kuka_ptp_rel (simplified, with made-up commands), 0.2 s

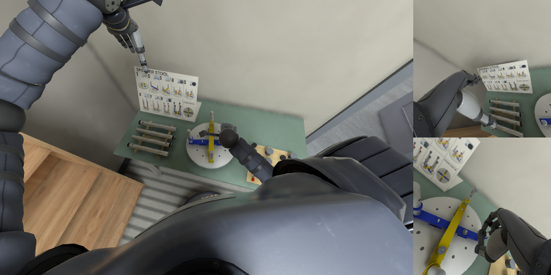R joints -10 18 -22 122 -19 -84 56, 403 -219 180, 1 -1 -100, 87 -49 2, 8, tips 17 31 107, 18 62 108, 6 45 62, -10 43 56, -22 42 51. L joints 87 17 -67 91 52 -97 63, 603 24 539, 0 0 -100, -100 0 0, 96, tips 15 12 123, 21 -106 124, 4 -106 125, -13 -107 122, -28 -104 102. Torso joints 845. Base. Head -20 62. Camera 111 -22 820, 44 -16 -88, -34 -94 0

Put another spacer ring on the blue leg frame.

R: PTP_REL {A1 5.37, A2 -1.81, A3 -3.70, A4 -6.94, A5 2.13, A6 4.23, A7 -3.68}
R: GRIP(0.0)
